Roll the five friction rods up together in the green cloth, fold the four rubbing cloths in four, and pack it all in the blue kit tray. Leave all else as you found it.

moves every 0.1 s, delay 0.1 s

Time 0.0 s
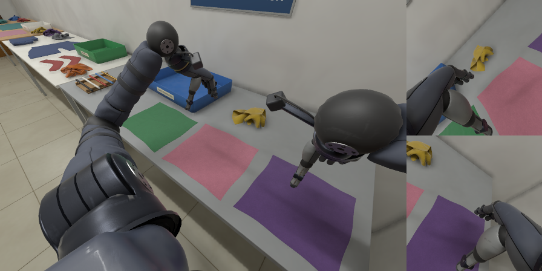C542 R561579305500600500576500565096t515488623i521606624m504606625r487607622l472604602e603529236 L500574371500600500424500435096t515512623i521394624m504394625r487393622l472396602e426581340 E550543

hold
R500498500 L500498500
R500493500e500493500 L500493500e500493500
R500486500e500486500 L500487500e500487500
R500480499e500481500 L500480499e500481500
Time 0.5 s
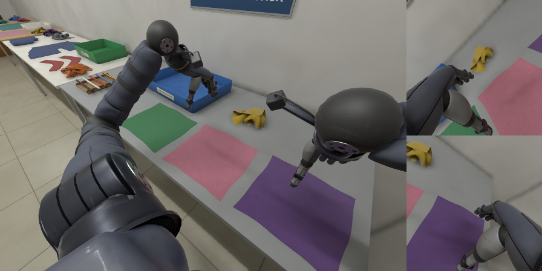C542 R561578305500600500576500565096t515488623i521606624m504606625r487607622l472604602e603528236 L500573371500600500424500435096t515512623i521394624m504394625r487393622l472396602e426580340 E550543

R500476499e500478500 L500476499e500476501
R500473500e500476499 L500473500e499473501
R500476500e500477500 L500476500e499476501
R500480500e500479500 L500479500e500479500
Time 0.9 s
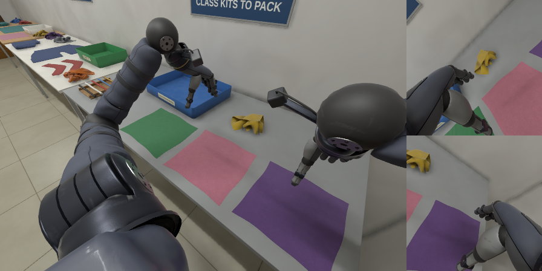C542 R561577305500600500576500565096t515488623i521606624m504606625r487607622l472604602e603528236 L499572371500600500424500435096t515512623i521394624m504394625r487393622l472396602e425579340 E550543

R500481500e500480500 L500480500e500481500
R500481500e500481500 L500481500e500482500
R500481499e500481500 L500481499e500481500
R500480499e500480500 L500480499e500481500
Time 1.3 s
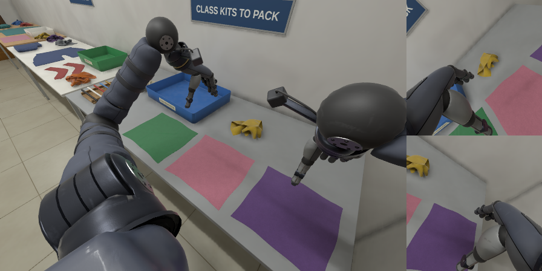C542 R561577305500600500576500565096t515488623i521606624m504606625r487607622l472604602e603528236 L499572371500600500424500435096t515512623i521394624m504394625r487393622l472396602e425579340 E550543

R500480499e500480500 L500480499e500481500
R501480500e500480500 L500480500e500480500
R501481500e500481500 L500481500e500481500
R500482500e500481500 L500481500e500482500
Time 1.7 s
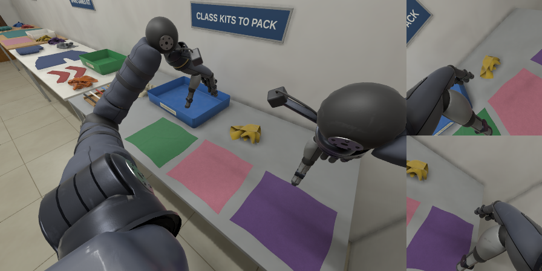C542 R561577305500600500576500565096t515488623i521606624m504606625r487607622l472604602e603528236 L499572371500600500424500435096t515512623i521394624m504394625r487393622l472396602e425579340 E550543

R500482500e500482500 L500482500e500482500
R500484500e500483501 L500485500e501485499
R500490499e501487501 L500491499e501491498
hold
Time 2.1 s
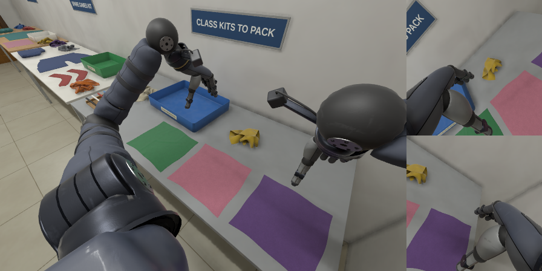C542 R561578305500600500576500565096t515488623i521606624m504606625r487607622l472604602e603528236 L499573371500600500424500435096t515512623i521394624m504394625r487393622l472396602e426581340 E550543

R500500500
hold
hold
L500499500
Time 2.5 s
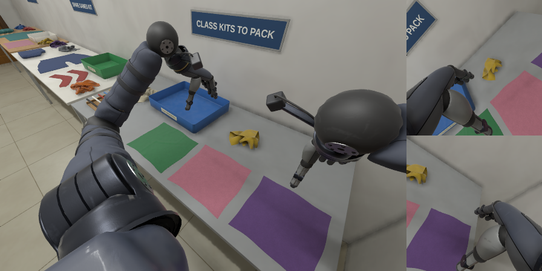C542 R561579305500600500576500565096t515488623i521606624m504606625r487607622l472604602e603529236 L499574371500600500424500435096t515512623i521394624m504394625r487393622l472396602e426581340 E550543

B500500501
B500500504
B500500510
B500500517
B500500523
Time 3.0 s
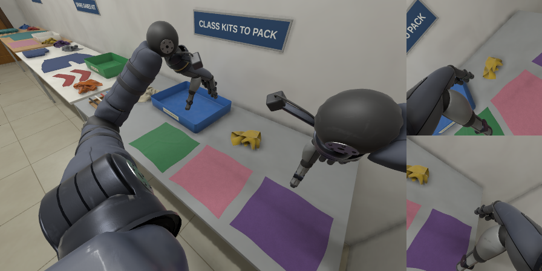C542 R561579305500600500576500565096t515488623i521606624m504606625r487607622l472604602e603529236 L499574371500600500424500435096t515512623i521394624m504394625r487393622l472396602e425581340 E550543

B500500529
L499499500 B500500534
R499500500 L499499500 B500500539
B500500544
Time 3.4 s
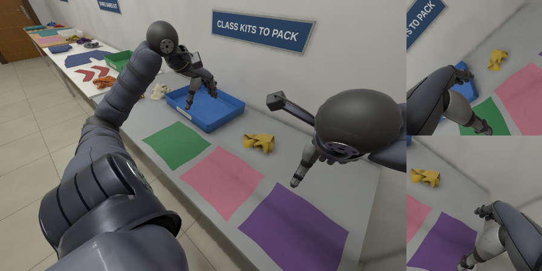C542 R561579305500600500576500565096t515488623i521606624m504606625r487607622l472604602e603529236 L499574371500600500424500435096t515512623i521394624m504394625r487393622l472396602e425581340 E550543

B500500550
L499500500 B500500555
B500500559
R499499500 B500500563
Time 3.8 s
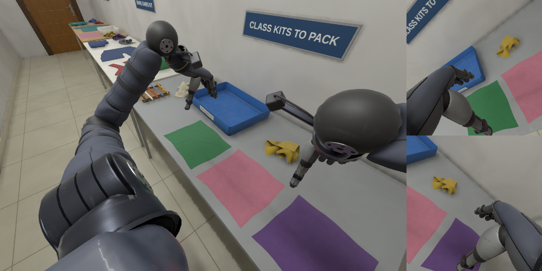C542 R560579305500600500576500565096t515488623i521606624m504606625r487607622l472604602e603529236 L499574371500600500424500435096t515512623i521394624m504394625r487393622l472396602e425581340 E550543

B500500567
L499500499 B500500570
B500500573
B500500577
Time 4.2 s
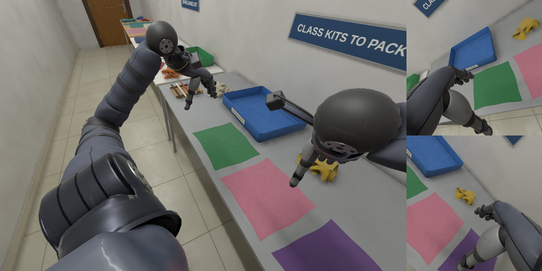C542 R560579305500600500576500565096t515488623i521606624m504606625r487607622l472604602e603529236 L499574371500600500424500435096t515512623i521394624m504394625r487393622l472396602e425581340 E550543

B500500580
B500500581
B500500583
R500500500 B500500584
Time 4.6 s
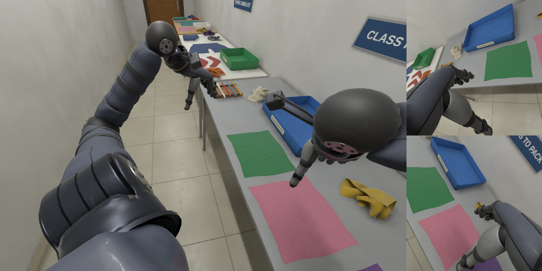C542 R560579305500600500576500565096t515488623i521606624m504606625r487607622l472604602e603529236 L499574371500600500424500435096t515512623i521394624m504394625r487393622l472396602e426581339 E550543

B500500586
B500500586
B500500586
B500500585
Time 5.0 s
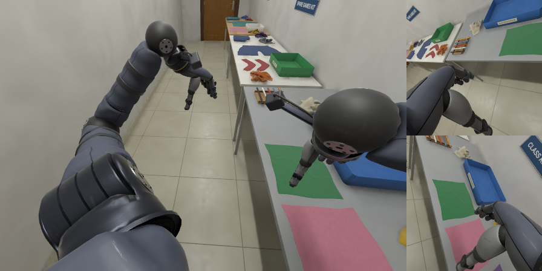C542 R560579306500600500576500565096t515488623i521606624m504606625r487607622l472604602e603529236 L499574371500600500424500435096t515512623i521394624m504394625r487393622l472396602e426581339 E550543

B500500585
B500500583
B500500581
B500500579
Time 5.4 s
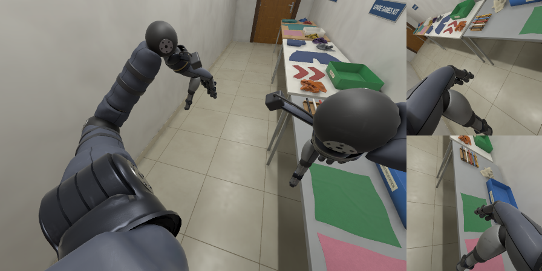C542 R560579306500600500576500565096t515488623i521606624m504606625r487607622l472604602e603529236 L499574371500600500424500435096t515512623i521394624m504394625r487393622l472396602e426581339 E550543

B500500577
B500500574
B500500571
B500500567
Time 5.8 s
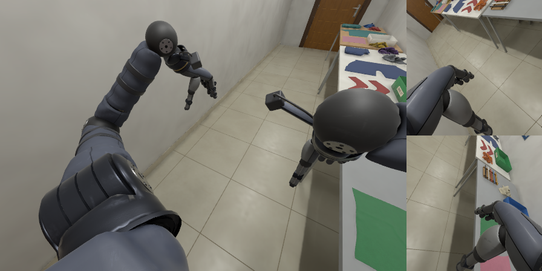C542 R560579306500600500576500565096t515488623i521606624m504606625r487607622l472604602e603529236 L499574371500600500424500435096t515512623i521394624m504394625r487393622l472396602e426581339 E550543

B500500563
B500500559
B500500554
B500500549
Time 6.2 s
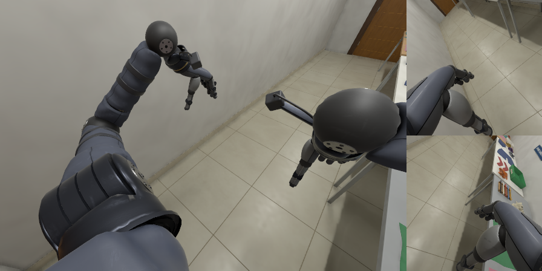C542 R560579306500600500576500565096t515488623i521606624m504606625r487607622l472604602e603529236 L499574371500600500424500435096t515512623i521394624m504394625r487393622l472396602e426581339 E550543

L501499499 B500500544
R501500499 B500500539
B500500534
L501500500 B500500528
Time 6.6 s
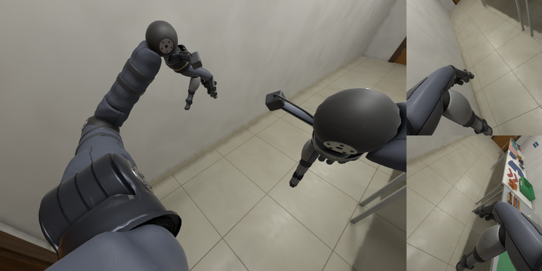C542 R561579306500600500576500565096t515488623i521606624m504606625r487607622l472604602e603529236 L499574371500600500424500435096t515512623i521394624m504394625r487393622l472396602e426581340 E550543

B500500522
R501500499 B500500516
L502500499 B500500510
B500500505
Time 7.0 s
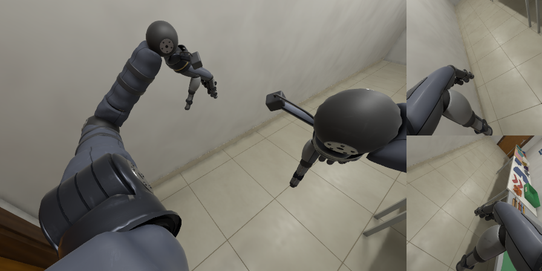C542 R561579305500600500576500565096t515488623i521606624m504606625r487607622l472604602e603529236 L500574371500600500424500435096t515512623i521394624m504394625r487393622l472396602e426581340 E550543

R501499499 B503500501
L500499500 B508500500
B514500499
B521500499
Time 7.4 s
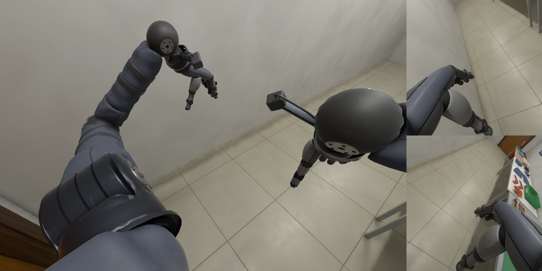C542 R561578305500600500576500565096t515488623i521606624m504606625r487607622l472604602e604529237 L500573371500600500424501435096t515512623i521394624m504394625r487393622l472396602e426581340 E550543

B527500499
B533500499
B538500499
B544500499
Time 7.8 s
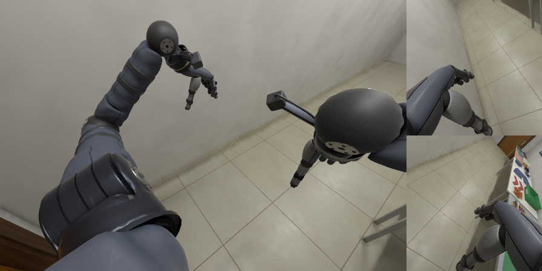C542 R561578305500600500576500565096t515488623i521606624m504606625r487607622l472604602e604529236 L500573371500600500424500435096t515512623i521394624m504394625r487393622l472396602e426581340 E550543

B549500499
B553500499
B557500499
B561500499
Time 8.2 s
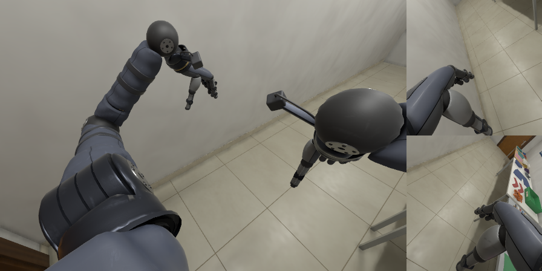C542 R561578305500600500576500565096t515488623i521606624m504606625r487607622l472604602e604529236 L500573371500600500424500435096t515512623i521394624m504394625r487393622l472396602e426581340 E550543

B565500499
B567500499
B569500499
B571500499
